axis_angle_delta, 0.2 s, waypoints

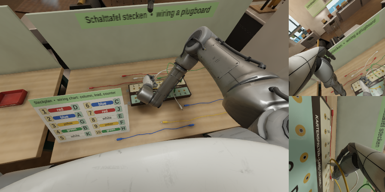R 591 -176 872, 33 -75 -57, 94 34 9, 0, tips 18 40 122, 20 62 124, 7 48 68, -11 47 60. L 553 -105 1361, 0 0 -100, -100 0 0, 73, tips 9 10 133, 16 -112 134, 6 -47 80, -11 -44 71. Base. Head -10 59. Camera 124 -13 1496, 50 -9 -86, -18 -98 0

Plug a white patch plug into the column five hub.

right position: -0.9 0.2 0.0; gripper: 0.0; thumb: 0.3 2.2 -1.0; index: 0.2 -2.1 -1.3; middle: 0.0 0.0 0.0; ring: 0.0 0.0 0.0
left position: 0.0 0.0 0.0; gripper: 7.4; thumb: 0.0 0.0 0.0; index: 0.0 0.0 0.1; middle: 0.0 -0.1 0.0; ring: 0.0 0.0 0.0
base: 0.0 0.0 0.0
